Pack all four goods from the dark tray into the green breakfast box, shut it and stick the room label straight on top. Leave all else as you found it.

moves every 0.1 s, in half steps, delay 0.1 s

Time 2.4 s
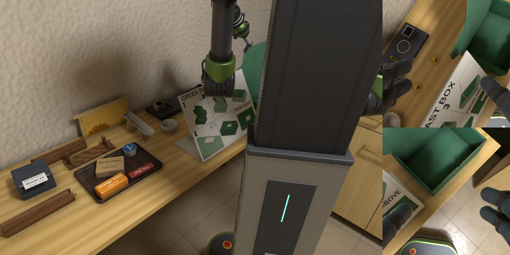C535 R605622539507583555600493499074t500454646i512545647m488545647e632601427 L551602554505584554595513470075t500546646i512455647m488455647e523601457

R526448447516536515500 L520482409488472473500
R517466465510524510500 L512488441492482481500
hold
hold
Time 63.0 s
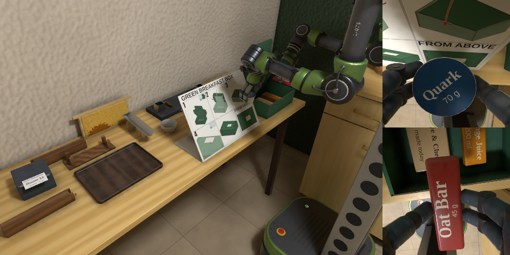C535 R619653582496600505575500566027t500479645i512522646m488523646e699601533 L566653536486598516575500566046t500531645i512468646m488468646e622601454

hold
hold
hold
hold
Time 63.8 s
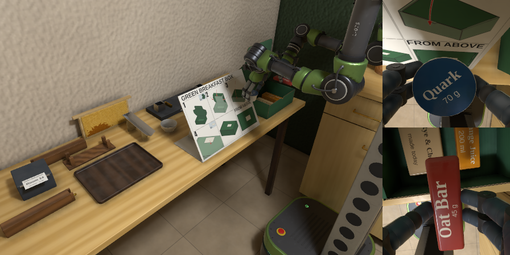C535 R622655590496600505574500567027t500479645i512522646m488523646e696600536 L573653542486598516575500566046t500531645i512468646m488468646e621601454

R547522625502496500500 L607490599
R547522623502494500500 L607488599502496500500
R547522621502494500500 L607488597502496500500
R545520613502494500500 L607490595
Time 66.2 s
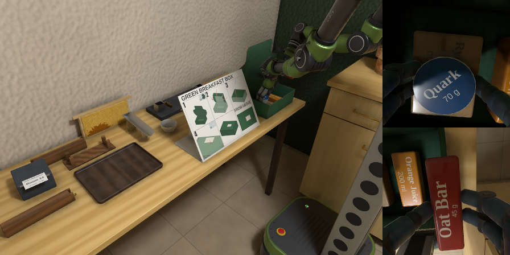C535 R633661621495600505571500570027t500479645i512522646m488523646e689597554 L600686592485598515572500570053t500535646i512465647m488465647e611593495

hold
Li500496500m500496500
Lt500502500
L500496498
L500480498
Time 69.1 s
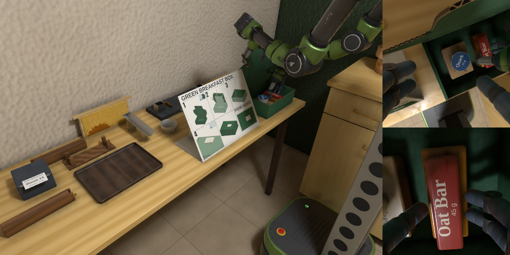C535 R618687607495600505571500570043t500470646i512529647m488529646e682595555 L579630585507596529594484530066t500543646i512459647m488459647e600594489

hold
hold
R502496498
hold
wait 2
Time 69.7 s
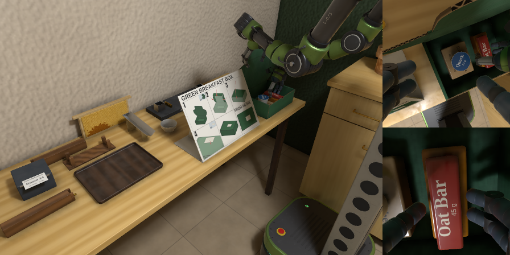C535 R618687607495600505571500570044t500469646i512530647m488530646e682595555 L579630585507596529594484530066t500543646i512459647m488459647e601594489

R500478500506500506500
R500462502512500512500
R502464508521500521500
R507480518527500525500
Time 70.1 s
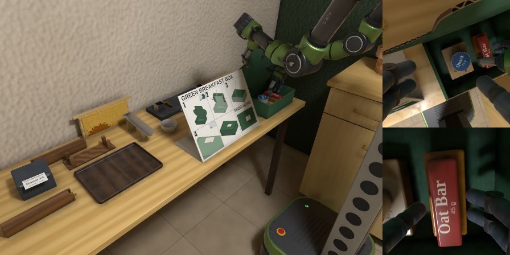C535 R618683608490599510571500570044t500469645i512530647m488530646e686597551 L579630585507596529594484530066t500543646i512459647m488459647e601594489

R513494532523500521500
R519498541
R523498543
R527498537
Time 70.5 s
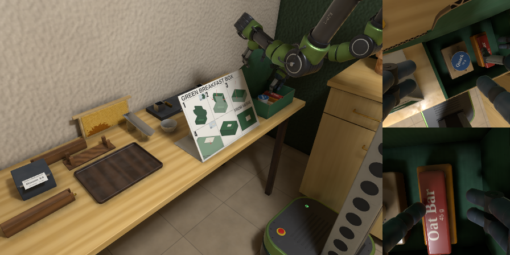C535 R620682614481596519571500570044t500469645i512530647m488530646e689598549 L579630585507596529594484530066t500543646i512459647m488459647e600594489

R527500531
R527496523t500496500i500504500m500507501
R520480509t500489500i500511500m500517501
R516458494m500519500
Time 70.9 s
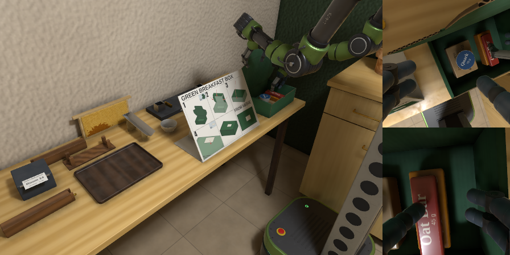C535 R623682618481596520571500570051t500465646i512534647m488532647e689598550 L579630585507596529594484530066t500543646i512459647m488459647e600594489

R513424482502496502500m500517499
R515396480506492506500m500508499
R518382497512482510500m500498500
R519378521518474515500m500495500
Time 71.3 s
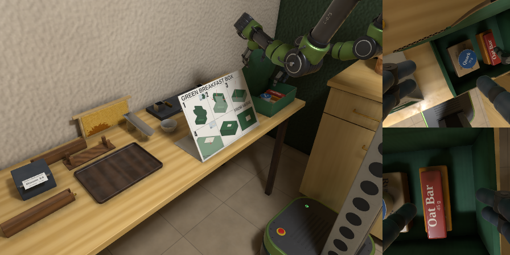C535 R626668616478595521569499572068t500458645i512540647m488546646e694599544 L579630585507596529594484530066t500543646i512459647m488459647e601594489

R517380544525466519500
R518382556527462521500m500497500
R518382562529460521500
R518382564529460521500
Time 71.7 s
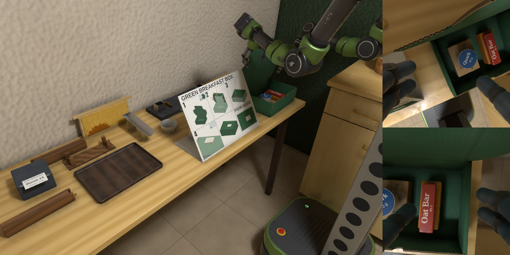C535 R628652623466590528557496582066t500458645i512540647m488542646e695600544 L579630585507596529594484530066t500543646i512459647m488459647e600594489

R518384564529460521500
R516388560529462521500
R511418544520472515500
hold
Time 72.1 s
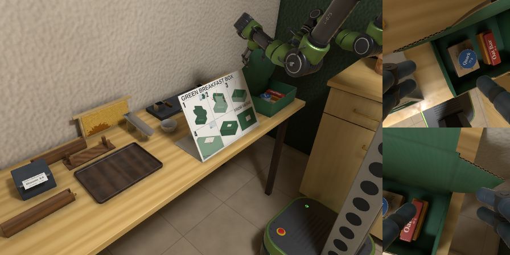C535 R630633634448579532537488592066t500458645i512540647m488541646e694598551 L579630585507596529594484530066t500543646i512459647m488459647e600594489

hold
hold
hold
hold
hold
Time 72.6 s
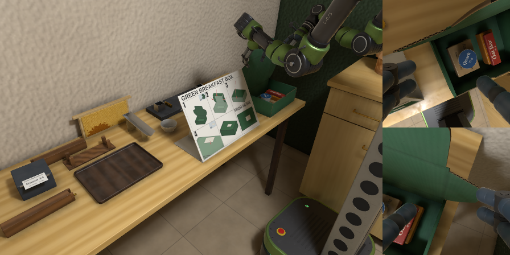C535 R630630635446578532535486593066t500458645i512540647m488541646e694598553 L579630585507596529594484530066t500543646i512459647m488459647e600594489

hold
hold
R500498496
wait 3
R479498523502490498500 L483496520500506496500
R457498547504478496500 L463492545502512494500
R440498570504470496500 L446490566504518492500
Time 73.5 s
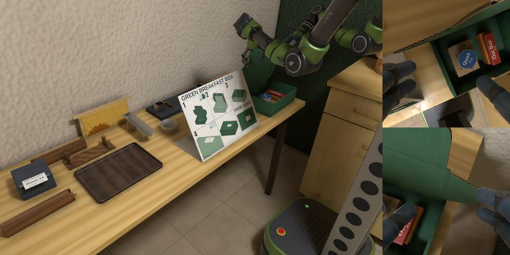C535 R628630637445578530531485594066t500458645i512540647m488541646e692597557 L577630587509595529594483528066t500543646i512459647m488459647e598592493

R436500576504468494500 L442492572504518490500
R452508557500476494500 L455504553502514492500
R473516531494486492500 L475516529502508496500
R490524508484494488500 L492536506
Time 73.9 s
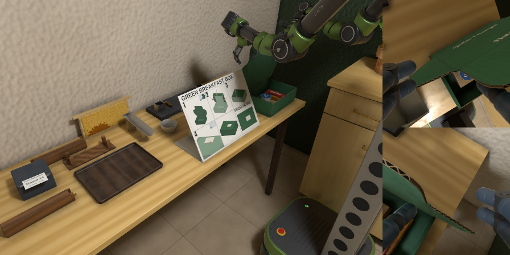C535 R619632648444580522517485597066t500458645i512540647m488541646e686590571 L570631598516595528595478520066t500543646i512459647m488459647e590584504

R500528498476498483500 L502552494
R500530498469500477500 L504566492
R498534500465500473500 L504572494
R496538504463500471500 L500556498
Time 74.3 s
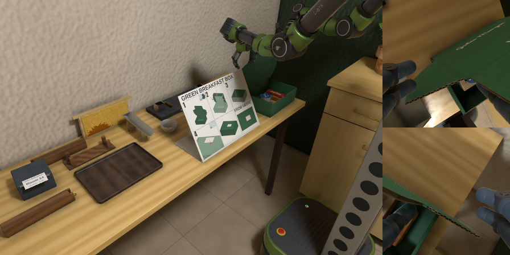C535 R619637647452587510515497599066t500458645i512540647m488541646e681584579 L570640597516594529596478520066t500543646i512459647m488459647e590584504

R498536502463500473500
R500524498471500481500
hold
hold
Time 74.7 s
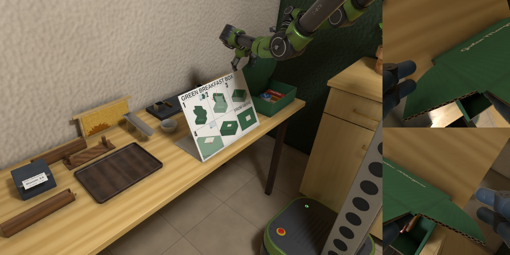C535 R619642648463593495516511598066t500458645i512540647m488541646e677576588 L570644597516594529596478520066t500543646i512459647m488459647e590584504

hold
hold
hold
hold
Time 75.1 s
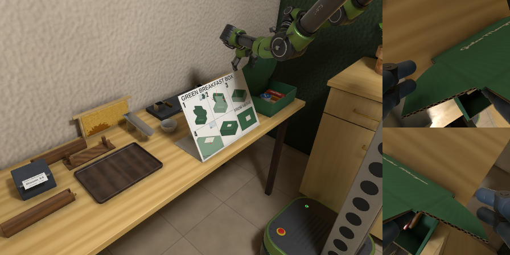C535 R619642647464593494516513598066t500458645i512540647m488541646e676575590 L570644597516594529596478520066t500543646i512459647m488459647e590584504

hold
hold
L500498496
hold
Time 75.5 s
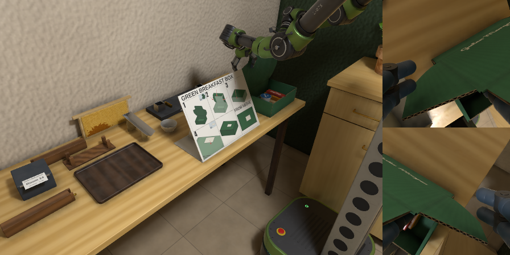C535 R619642648464593494516513598066t500458645i512540647m488541646e676575590 L570644597516594529596478520066t500543646i512459647m488459647e590584504

hold
hold
hold
R500508500492500494500
R500518500484500486500
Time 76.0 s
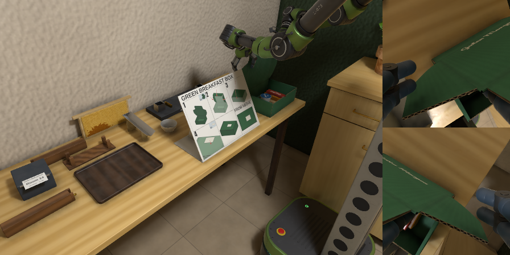C535 R619642648464593494516513598066t500458645i512540647m488541646e676574591 L570644597516594529596478520066t500543646i512459647m488459647e590584504

R502520496482510487500 L504498496502490500500
R508512490486526492500 L510498492502476502500
R512504484492538498500 L514498490504462502500
R515498480498546502500 L518496486506454502500
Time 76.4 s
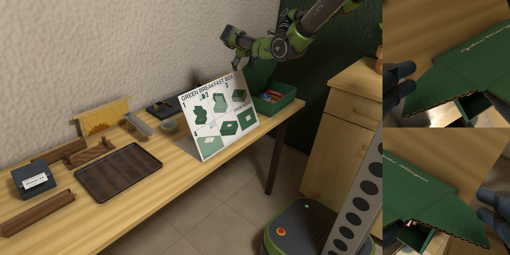C535 R619645648469594487521520596066t500458645i512540647m488541646e673568596 L570644597514594530595478524066t500543646i512459647m488459647e591585502

R515494478500548504500 L520496485506452502500
R513496476500550504500 L520498485504450502500
R509498478500550504500 L520498489504450502500
R507498478500550502500 L520500491502450500500
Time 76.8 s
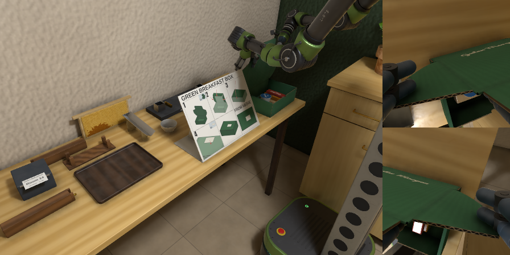C535 R622645645465594496547521586066t500458645i512540647m488542646e682583582 L573644595504594534585479548066t500542646i512459647m488459647e600593491

R505498476500550502500 L522498493502450500500m500501500
R505498474500552500500 L524498493502450500500
R503498470500552500500t500499500m500497500 L526498495500450500500
R501498468500552500500m500496500 L528498497500450498500m500503500
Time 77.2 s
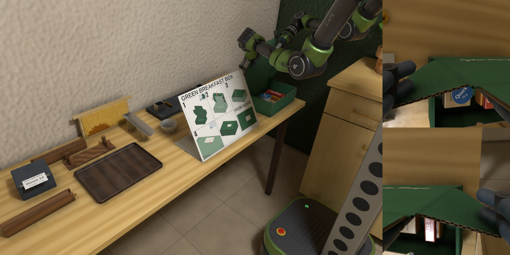C535 R623645642465594505568521571066t500459645i512540647m488544646e686591570 L576644594494594535569479569066t500541645i512459647m488457647e606596484

R495498464498550500500 L530498499500448498500m500504500
R491498462498550500500t500498500m500494500 L534498505500448498500t500502500
R485498456496550498500 L538498509500448496500m500504500
R479498451496548498500m500493500 L540498515498450496500m500504500
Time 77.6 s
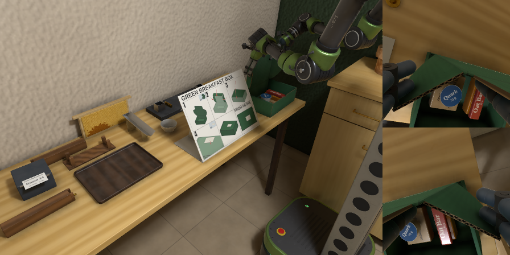C535 R622645638468594513584522550067t500458645i512540647m488544647e689596558 L580644595486594531548479585065t500541645i512459647m488457647e610598481

R481498459498538498500 L534498513500460496500t500503500m500504499
Rm500494500
R500496498500502500500 L500498498500498500500m500504499
R513498522502482502500t500500501m500495500 L480498489500520502500m500503500
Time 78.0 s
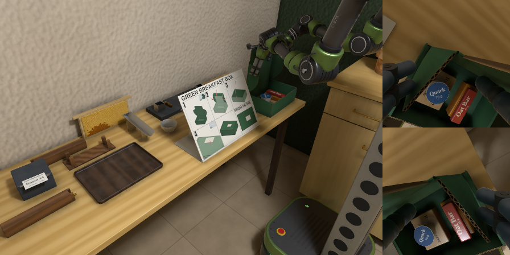C535 R620645633472594518592521533066t500458645i512540647m488541647e691598551 L584644596482594528530478593065t500542645i512459647m488459646e612598481

R517494534504468502500t500501500 L468496485502536504500
R515490536504460502500t500501500 L466492487502544504500
R511484532504456502500m500497500 L468488491502548502500t500499500
R507482530502456502500m500498499 L470484495502550502500
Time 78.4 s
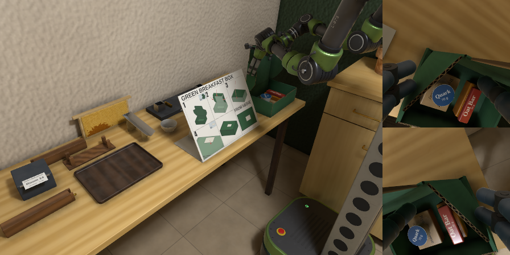C535 R622645637468594515585522547064t500458646i512540647m488539647e689595559 L580643595486594531546479586067t500544645i512459647m488460646e609597481

R511466526502462502500m500499499 L474468491502546502500
R519446521502470502500m500500499 L476448485502538502500t500499500m500501500
R528420517500480500500m500503500 L479422475502526500500m500499500
R536400515 L483396464t500498500i500502500m500502500
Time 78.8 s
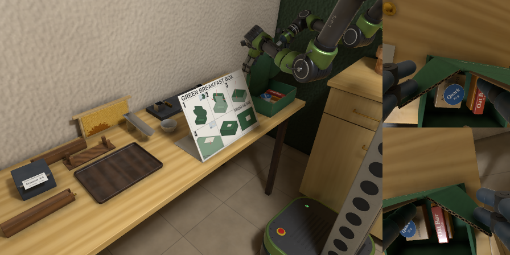C535 R623641641465593510575522562064t500458646i512540647m488537646e688593566 L576640594492594534564479574065t500543645i512459647m488461646e606597483

R547404529 L493402466498512508500t500490500i500510500m500510500
R561428548498500500500t500502500i500498500m500498500 L509426476497518520500t500488500i500512500m500512500
R552458555490508500500m500498500 L520454487493526530500t500488500i500512500m500512500
R529482549482516501500t500501500i500499500m500499500 L524468497491530536500t500489500i500510500m500505500
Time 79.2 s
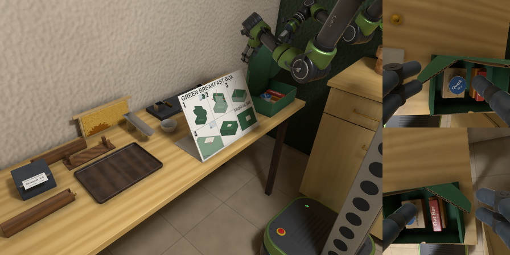C535 R631626647465593508572522565063t500459646i512540647m488539646e689589573 L575625589490593535573482566046t500533646i512469647m488470647e606597483

R499496534472522501500t500503500i500498500m500498500 L524472501491532538500t500495500i500505500m500505500
R479504521468526501500t500509499i500493500m500493500 L520472501491532538500t500499500i500501500m500501500
R468506513464530501500t500501500i500499500m500499500 L518472501491534538500t500495499i500504499m500506499
R462508507464532501500t500499500i500499500 L518472501491534538500t500499500i500501500m500501500
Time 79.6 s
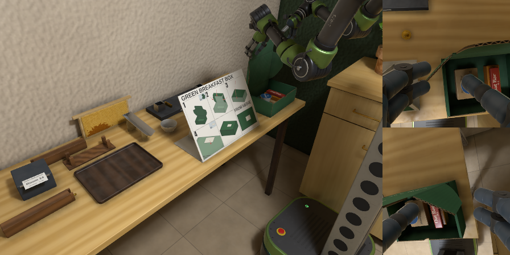C535 R632626653464593498579531553054t500465645i512536647m488535646e688585580 L578620590477591533585501553034t500526646i512475647m488475647e607596485

R462508507462532501500t500498500i500501500m500502500 L518472503491534538500t500495499i500504499m500504499
R462508507462532503500 L518472505491532538500t500501500i500500501m500500501
R462510509462532503500 L518474509491532536500
R464510509464532503500 L516476514491534536500i500499500
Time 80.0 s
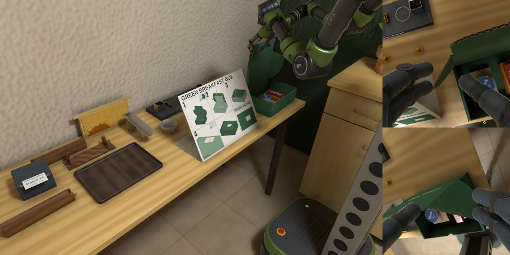C535 R626627654462591485586540532057t500463645i512536647m488536646e686582585 L581616591465587534590522537028t500523645i512477647m488478646e609595488

R470508507472524501500 L516478516491534536500
L518480517491536536500
L521484519491534536500
L521486521489536536500
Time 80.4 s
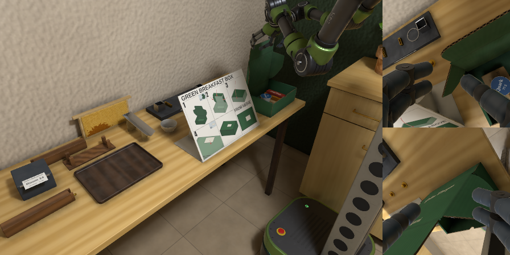C535 R621629655460588476589544515057t500463645i512536647m488536646e684579588 L583613594455581538589541518030t500524645i512477646m488477647e611594492

L523490525489536536500
L521492527489536536500
R500498496 L523496531489536534500
L523498533489536534500
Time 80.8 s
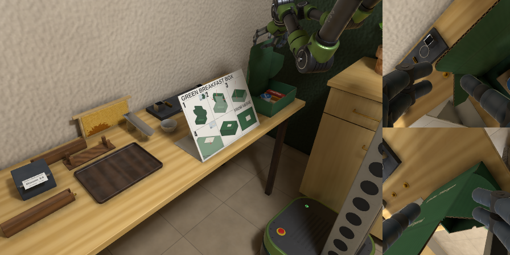C535 R621629655460588476589544514057t500463645i512536647m488536646e684579588 L586612598448574543581558499030t500524645i512477646m488477647e613593496

L521502535487536534500
L521504535487536534500
L519506537487536534500
L519506539487536534500
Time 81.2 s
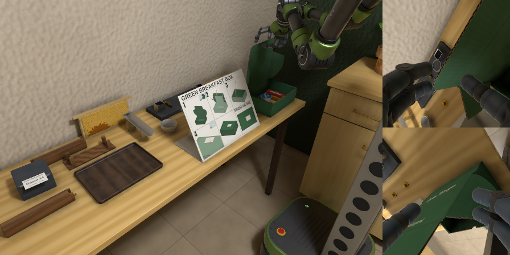C535 R621629655460588476589544514057t500463645i512536647m488536646e684579588 L590612605443567549567572480030t500524645i512477646m488477647e615591500

L517506540487536534500
L513504540487534534500
L511502532491528526500
L507500520494518516500
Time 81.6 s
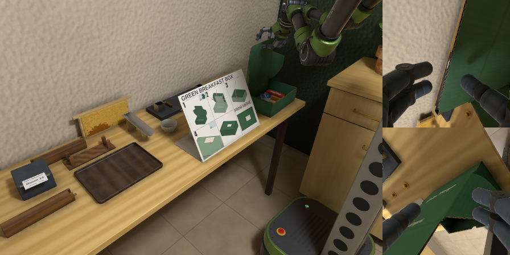C535 R621629655460588476589544514057t500463645i512536647m488536646e684579588 L592613611442560555548580464030t500524645i512477646m488477647e618589504

hold
hold
L500498496500500502500
hold
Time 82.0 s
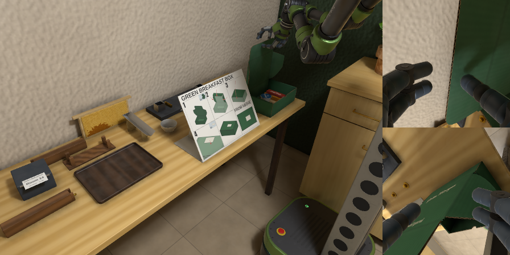C535 R621629655460588476589544514057t500463645i512536647m488536646e684579588 L592613614442558557541582460030t500524645i512477646m488477647e618588505

hold
L492518502
L486536508
L486556508
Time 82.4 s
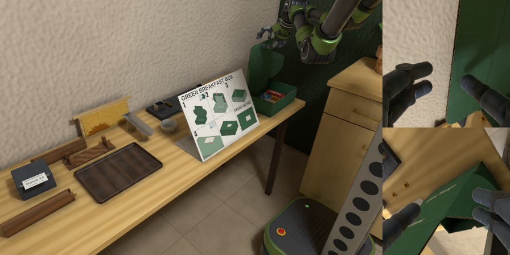C535 R621629655460588476589544514057t500463645i512536647m488536646e684579588 L592614614441557557541582460030t500524645i512477646m488477647e618588505

L492562502502500502500
L500554496510500508500
L506540490518500517500
L510526486527502527500
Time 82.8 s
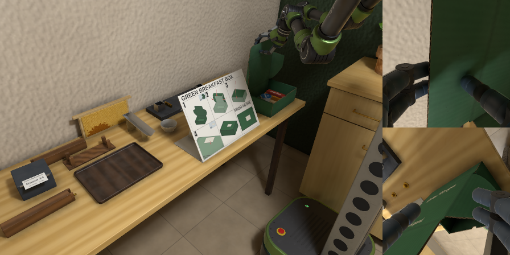C535 R621629655460588476589544514057t500463645i512536647m488536646e684579588 L591623615440555558539584462030t500524645i512477646m488477647e618590502

L514516484533502533500
L513512482535502535500m500500499
L513512482537500537500
L512512484537500537500t500500501i500502500
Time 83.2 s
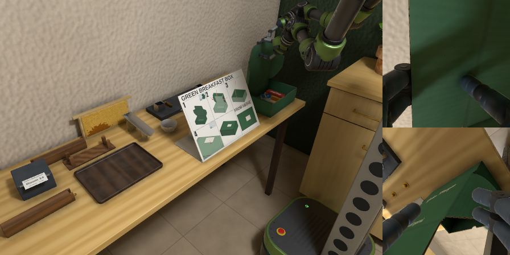C535 R621628655460588476589544514057t500463645i512536647m488536646e684579588 L593625613433534566524594476032t500524645i512475646m488475647e621594493

L512514484537500537500t500498500m500504499
L514516484537500537500t500495499i500506499m500507499
L513518482537502537500t500491497i500509498m500510498
L515518480537502539500
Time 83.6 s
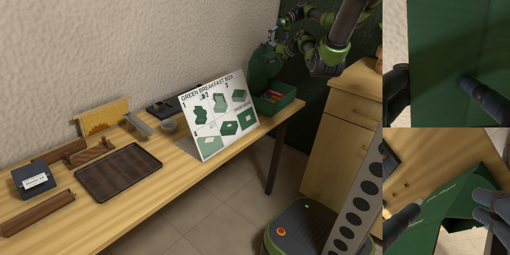C535 R621629655460588476589544514057t500463645i512536647m488536646e684579588 L594626611428508569506600495032t500524645i512475647m488475647e622596488

L515520480537502537500
L519526475533502533500t500496499i500506498m500507498
L523534473527502527500t500499500i500504499m500505499
L529540469521502519500t500502501i500502500m500504500
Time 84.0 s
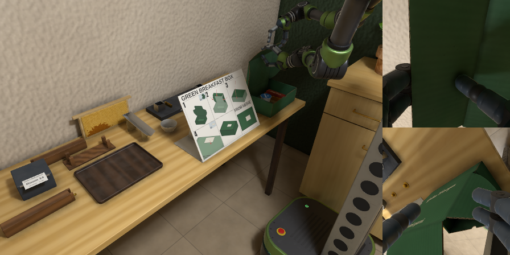C535 R621629655460588476589544514057t500463645i512536647m488536646e684579588 L597628609430481569487598513023t500518643i512477646m488477646e624596487

L531548465516500516500t500507503i500500501m500500501
L527552467t500506502i500500501
L523556471
L517560476m500503499
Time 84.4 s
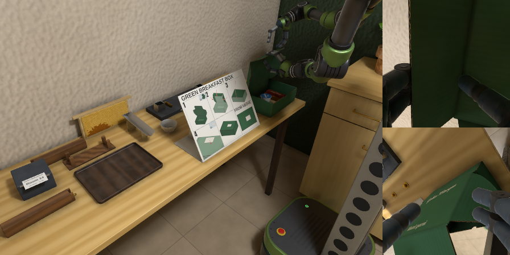C535 R621629655460588476589544514057t500463645i512536647m488536646e684579588 L602635604432470567479595521032t500523645i512474647m488474648e626595488

L513562482502500502500i500504499
L504566490i500506498m500506498
L496562498i500507498m500507498
L492546502m500507498
